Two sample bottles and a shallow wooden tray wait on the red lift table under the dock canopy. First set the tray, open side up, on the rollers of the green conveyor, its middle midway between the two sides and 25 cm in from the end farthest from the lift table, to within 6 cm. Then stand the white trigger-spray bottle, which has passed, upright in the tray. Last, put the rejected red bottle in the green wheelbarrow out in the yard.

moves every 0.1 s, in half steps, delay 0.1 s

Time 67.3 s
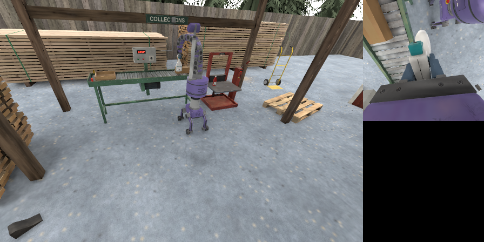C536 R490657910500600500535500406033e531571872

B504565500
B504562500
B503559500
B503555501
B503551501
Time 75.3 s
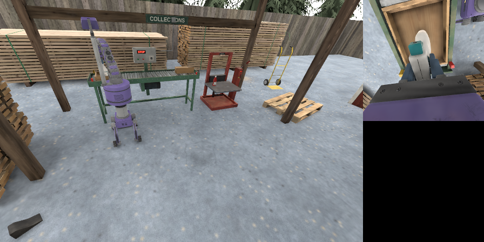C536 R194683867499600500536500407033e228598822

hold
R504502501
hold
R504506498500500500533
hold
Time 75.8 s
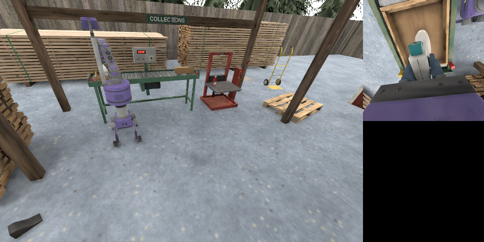C536 R194683866499600500536500407033e227599823

R503502500
hold
hold
hold
R506494499500500500506
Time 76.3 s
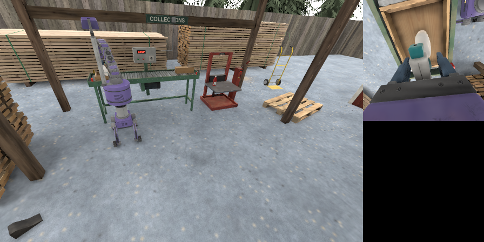C536 R194684866500600500536500407066e227599823

R521486506
R540478514500500500515
R564468522
R579460526500500500512
R588462520
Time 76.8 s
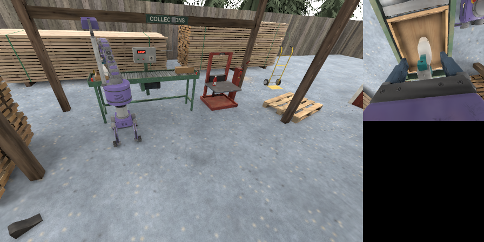C536 R204679870499600500536500407088e233596824

R597470512
R599482493
R600496476
R597506467
R597508464
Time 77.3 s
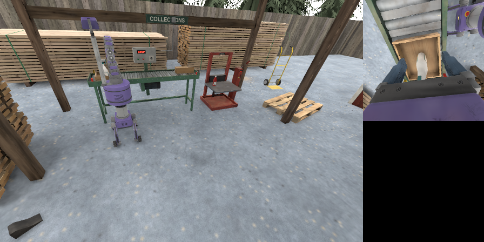C536 R230675870499600500537501407093e252589823

R597508464
R595508465
R596510461
R597508464
R595508463
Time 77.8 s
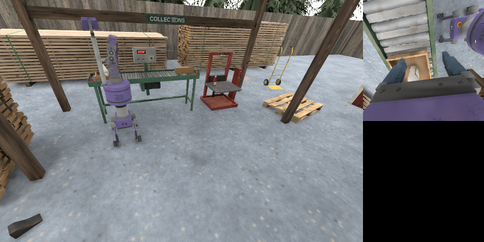C536 R256678860499600500537501407093e273584815

R594510464
R591510464
R583506468
R564506474
R544504483
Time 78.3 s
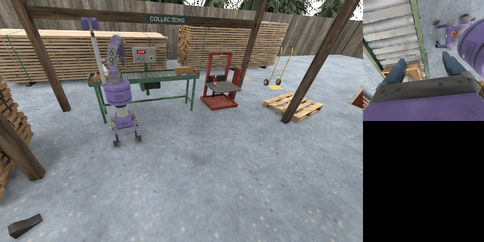C536 R281682852500600500537501407093e292583807

R522500492
hold
hold
hold
hold
hold
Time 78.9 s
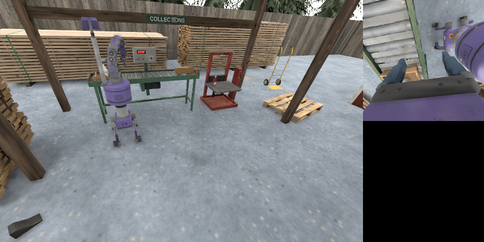C536 R285682850500600500537500407093e296584805

B500497500
B500492500
B500487500
R507498501499500502500 B499482500
B499477500
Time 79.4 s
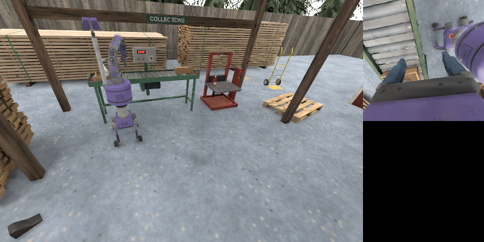C536 R287682852500600500537500407093e299584806

B499472500
B499467500
B498462500
B498458500
B498454501
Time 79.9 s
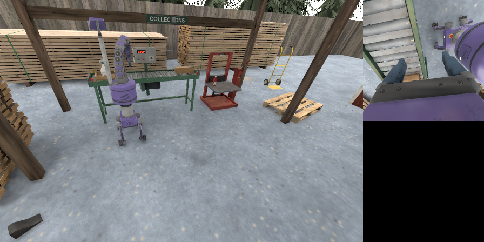C536 R305682857500600500537500407093e315584812

B498451501
B498447500
B498443500
B498439500
B497436500
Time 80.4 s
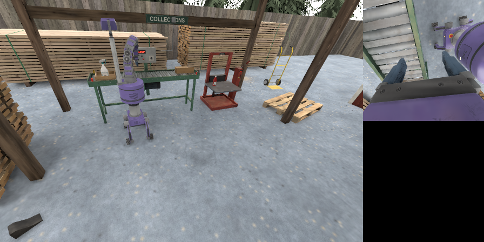C536 R328682866500600500537500407093e341584821

B497434500
B498432500
B498430500
B497428500
B497427500
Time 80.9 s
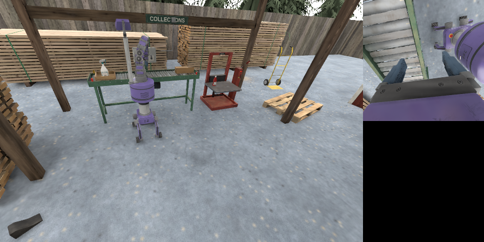C536 R367682880500600499537500407093e375584834

B497426501
B497426501
B497427500
B497427500
B497427500
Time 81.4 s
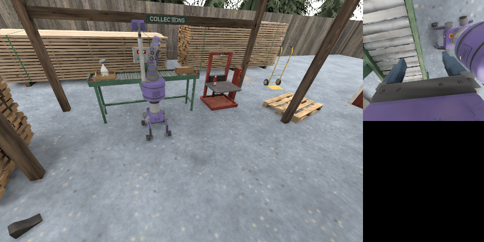C536 R405682893500600500537500407093e413584847

B497428500
B497430500
B498431500
B498433500
B497436500
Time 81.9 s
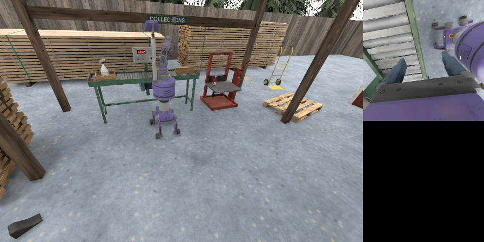C536 R442682907500600500537500407093e450584860

B497439500
B498442501
B498445501
B498449500
B498453500
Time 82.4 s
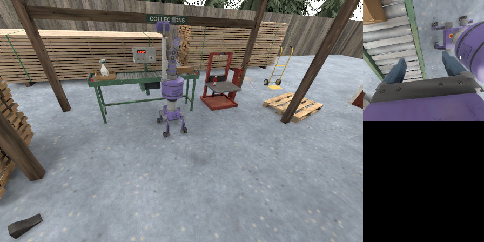C536 R472682918500600499537500407093e481584871

B498456500
B499460500
B499465500
B499471500
B499476500
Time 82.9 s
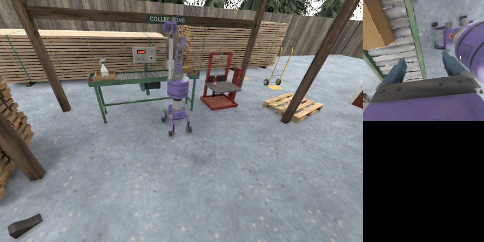C536 R493682925500600499537500407093e503584879

B499481500
B499485500
B500490500
hold
B500498500
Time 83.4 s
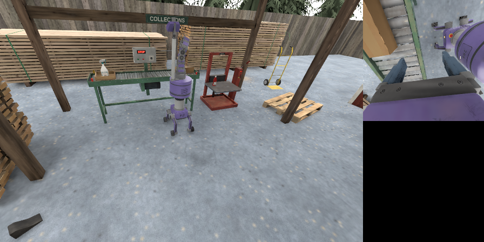C536 R501682928500600499537500407093e512584883

B499494500
B499488500
B500482500
B500477500
B499472500
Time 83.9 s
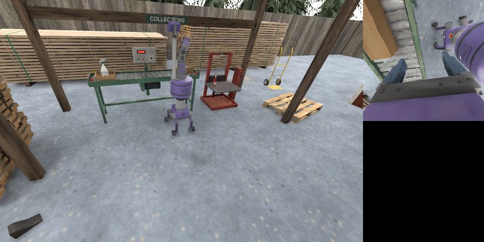C536 R505682930500600500537500407093e517584884

B499468500
B499463500
B498459500
B498455500
B498451500
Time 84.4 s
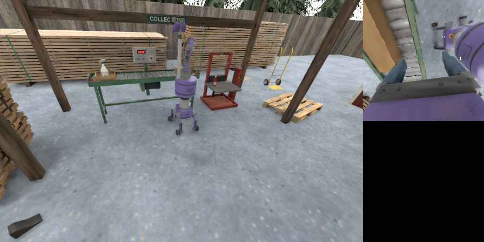C536 R525682937500600500537500407093e535584891

B499447500
B498443499
B498439499
B498437500
B498434500
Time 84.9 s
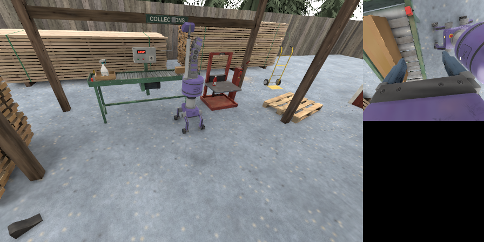C536 R554682947500600500537500407093e563584901

B498431500
B498430500
B498429500
B498428500
B497427499
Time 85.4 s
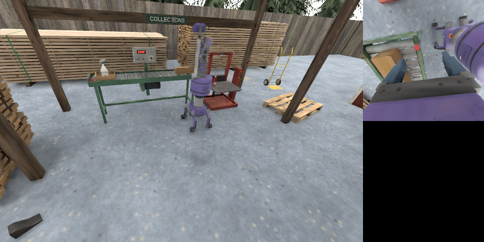C536 R590682961500600500537500407093e598584914

B497427499
B498427500
B498427500
B497427500
B497429500
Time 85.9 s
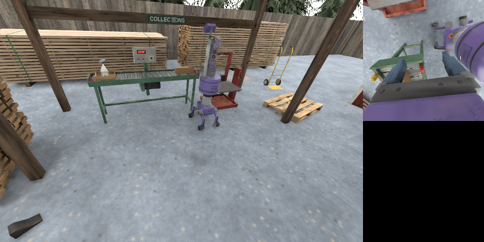C536 R628682975500600500537500407093e636584928

B498430500
B498433499
B498434499
B498437500
B498440500
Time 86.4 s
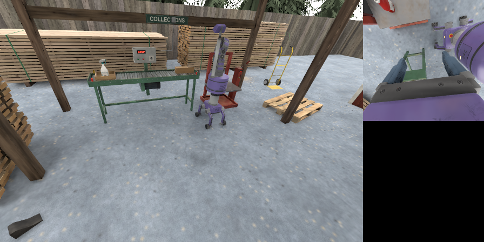C536 R664682987500600500537500407093e672584941

B498444500
B499447500
B499450500
B498455500
B498459500
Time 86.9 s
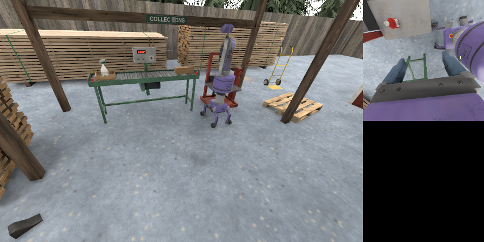C536 R689682997500600499537500407093e700584952

B499464500
B499469500
B499473500
B499478500
B500484500
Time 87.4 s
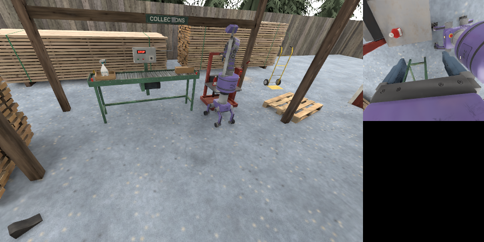C536 R709682999500600500537500407093e718584958

B500489499
B500494499
hold
hold
R494516511
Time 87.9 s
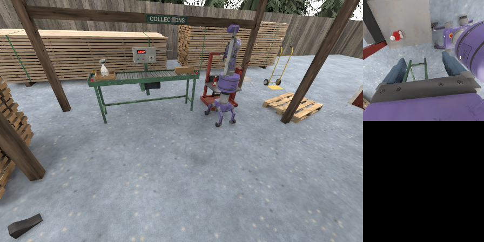C536 R712682999500600499536500407093e723584960

R493538528
R490562543
R488574551
R484580556
R483584555
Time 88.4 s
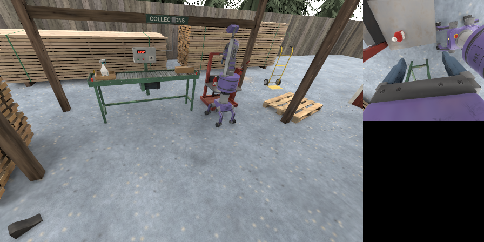C536 R710697999500600499536499407093e721592972

R483586558
R483584560
R482584559
R483584558
R483582560503502500500
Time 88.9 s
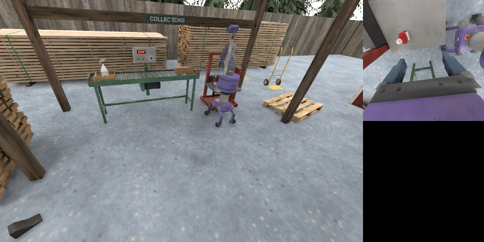C536 R705721999500600498536499407093e715611993

R483584558
R482586559
R483584558
R483584560
R482584559
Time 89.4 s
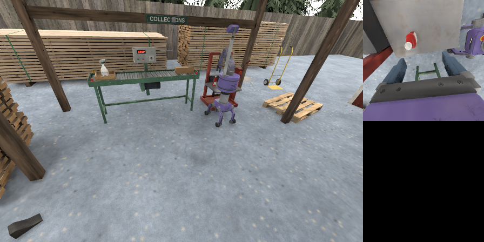C536 R701742999500600498536498407093e706635999

R483582555
R483572551
R488556541
R491538528
R494518511
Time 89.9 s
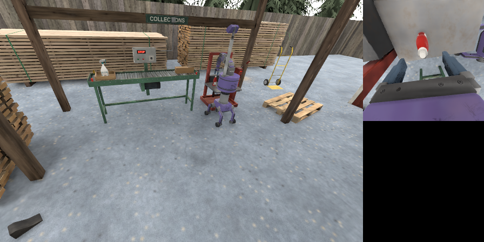C536 R696764999500600498536499407093e697660999

R496500505
hold
hold
R500514497500500500495
R498532496
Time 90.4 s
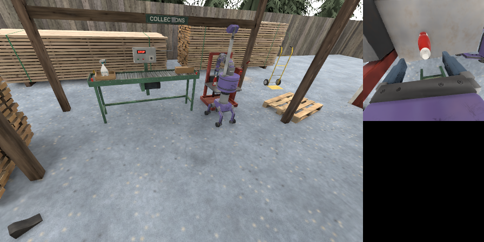C536 R696765999500600499536499407092e696663999

R495546494500500500495
R493548492
R495542494502500501495
R497528498
R500514497501500498495
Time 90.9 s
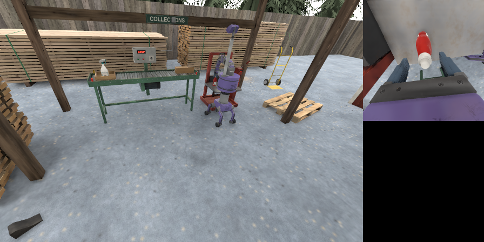C536 R695778999499600499536499407078e695673999

hold
R498498499500500500495
hold
R500496500500500500495
R500496497
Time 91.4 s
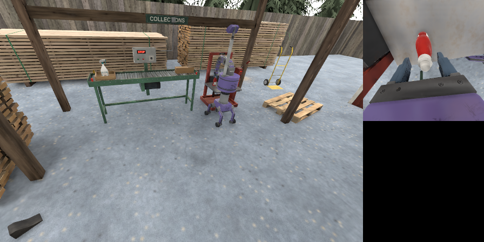C536 R694779999500600499536499407064e694675999

R500498497502500501495
hold
R501496498500500500495
hold
R500496500500500500495
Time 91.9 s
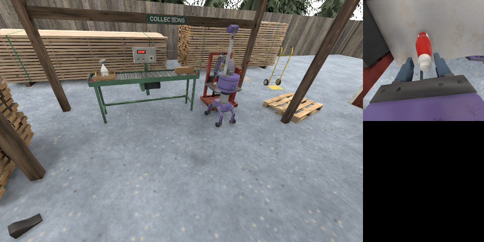C536 R694779999499600499536500407053e694674999

hold
R500498497500500500495
R500498497
R500496500501500498495
hold
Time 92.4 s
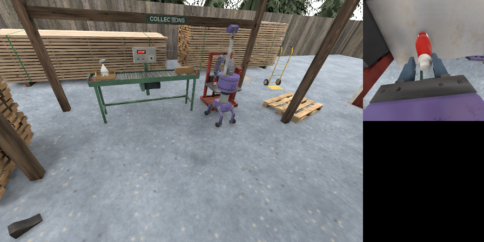C536 R694779999500600499536500407039e694675999

R500498497500500500495
R500498497
R500498497500500500495
hold
R500498500500500500495
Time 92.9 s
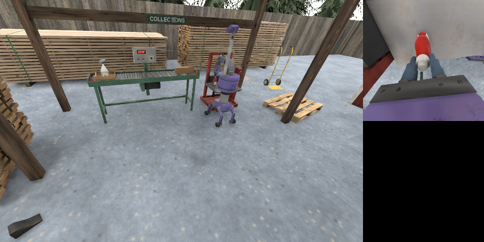C536 R694779999500600500536500407033e694674999

hold
hold
hold
R501474498
R500446497
R494416488502506501500
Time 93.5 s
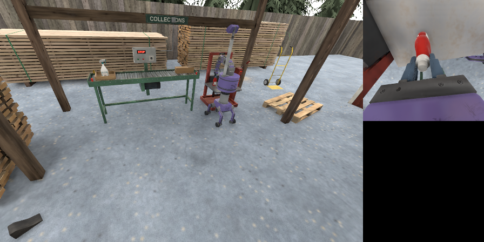C536 R695778999500600499536499407033e694673999

R488398476500512500500
R483404451498520499500
R473418431498528499500
R467430416498534499500
R465436412500536500495
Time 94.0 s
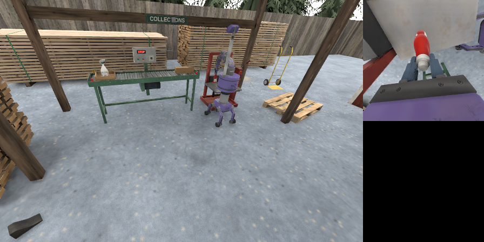C536 R692758999500600500525500403032e696648999

R464440409497536500500
R463442411497536500500
R464442409498536499500
R465440412498536499500
R466442410498538499500
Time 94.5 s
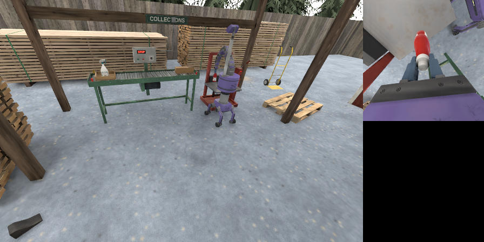C536 R681742999499600500488500401030e693627999

R466442413500538500500
R468444414498534499500
R470448418498532499500
R477458439500526500500
R486470456498518499500
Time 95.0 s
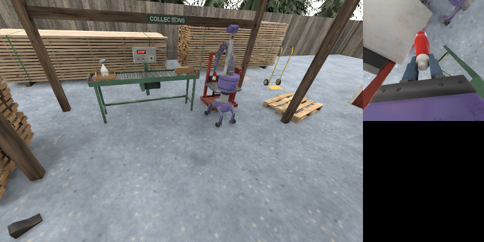C536 R672728999499600500456500410030e685611982

R492480478498510499500
hold
hold
hold
hold
B498502500
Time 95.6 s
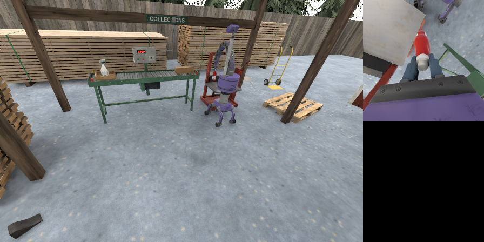C536 R670725999500600500449499414030e682608977

B495504500
B492507500
B490510500
B488512500
R498494496 B486514501
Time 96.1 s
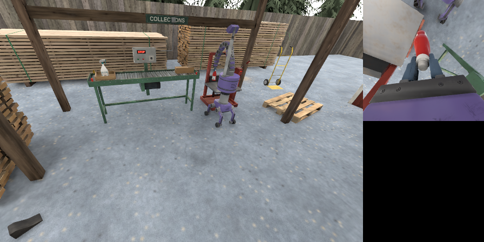C536 R669725996499600499449499414030e681608973

B483516501
B481518501
B479521500
B476523500
B474525501
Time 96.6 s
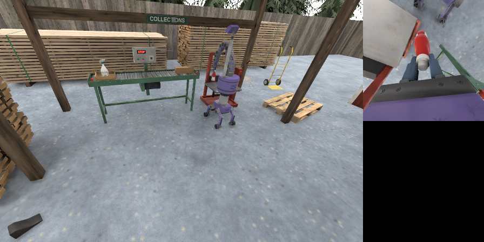C536 R664725984500600499449499414030e675608961

B472527501
B470528501
B467531501
B466533501
B464535501
